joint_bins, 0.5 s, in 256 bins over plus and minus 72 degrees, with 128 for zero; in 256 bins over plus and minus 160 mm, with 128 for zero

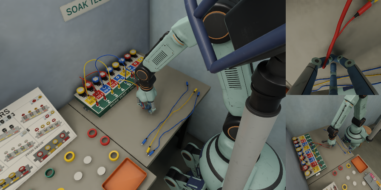R joints -8 12 124 -3 33 145, 360 53 26, 1 0 -100, -71 -71 -1, 8, tips 0 -3 146, 0 8 148, -23 13 146. Torso joints 169. Base. Camera -1 489 781, 43 -49 -76, -77 -64 -3

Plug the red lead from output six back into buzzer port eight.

127 128 128 128 128 128 33 128 128 128 128 128 128 128 128 128 128 128 128 128
